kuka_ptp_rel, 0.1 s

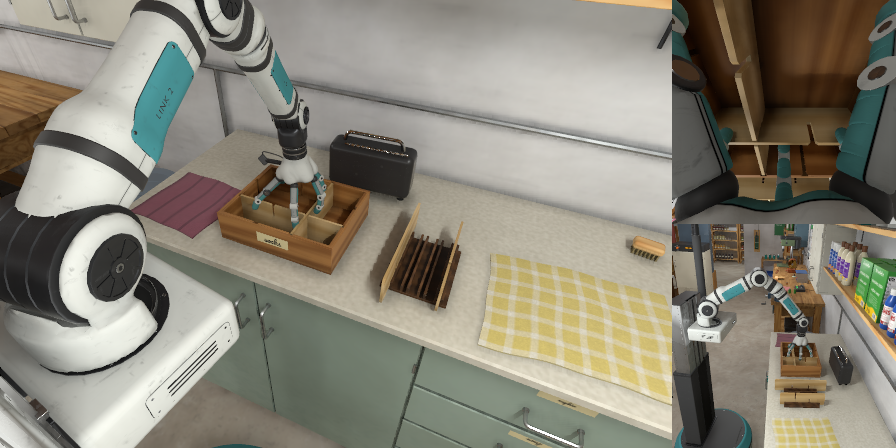R joints -16 52 89 -6 40 66, 631 141 80, 1 -7 -100, 70 -71 6, 149, tips 0 -119 127, 112 -37 129, 49 69 147, -26 36 150, -80 -25 147. Torso joints 868. Base. Camera -35 -370 717, 66 39 -64, 53 -85 2

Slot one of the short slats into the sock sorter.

GRIP(154.4)
SET_middle({middle_x 3.7, middle_y -6.8, middle_z -0.8})
SET_ring({ring_x -17.5, ring_y 25.5, ring_z 3.2})
SET_little({little_x 5.6, little_y -6.7, little_z 0.2})
